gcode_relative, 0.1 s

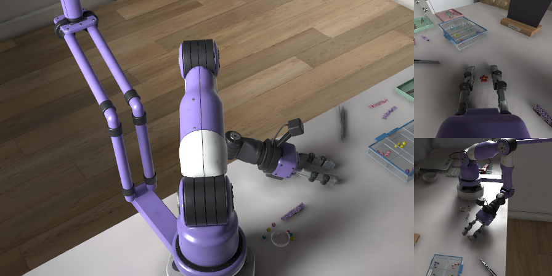R 322 51 17, 75 -56 -36, -60 -80 0, 30. Camera -271 -449 815, 39 62 -68, 82 -57 -5

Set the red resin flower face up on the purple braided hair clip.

G91 G1 X-0.1 Y0.1 Z1.1
